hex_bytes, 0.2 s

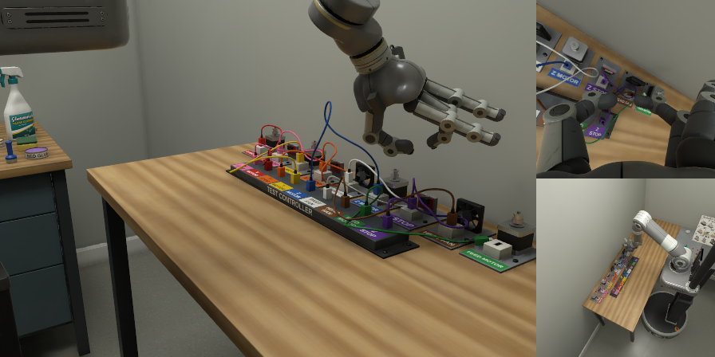R 258 231 854, 53 83 17, 74 -36 -57, 25, tips 0 -25 158, 30 124 158, 0 23 160, -30 123 158. Base. Camera 378, 0 31 95, 100 1 0

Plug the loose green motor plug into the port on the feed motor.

7AC8D08707185FEAC0D50800800800800800800800800800800800800800800800
